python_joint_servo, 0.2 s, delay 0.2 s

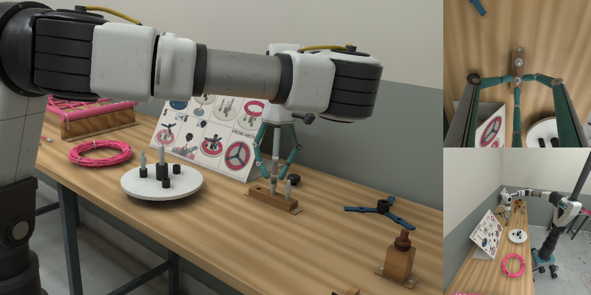R joints 82 59 -84 89 -96 87 70, 551 -311 73, 0 0 -100, -77 64 0, 26, tips 0 -19 200, 17 10 199, -18 10 199. Torso joints 340. Camera -394 -666 522, 83 44 -35, 48 -88 2
arm.servo_j([1.428, 1.022, -1.461, 1.551, -1.672, 1.519, 1.215])
arm.gripper.move(0.026)
arm.move_thumb(0.000, -0.019, 0.200)
arm.move_index(0.017, 0.010, 0.199)
arm.move_middle(-0.018, 0.010, 0.199)
torso.move(0.340)

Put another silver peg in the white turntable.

arm.servo_j([1.403, 1.019, -1.467, 1.543, -1.686, 1.488, 1.212])
arm.gripper.move(0.000)
arm.move_thumb(0.000, -0.009, 0.200)
arm.move_index(0.010, 0.006, 0.199)
arm.move_middle(-0.011, 0.006, 0.199)
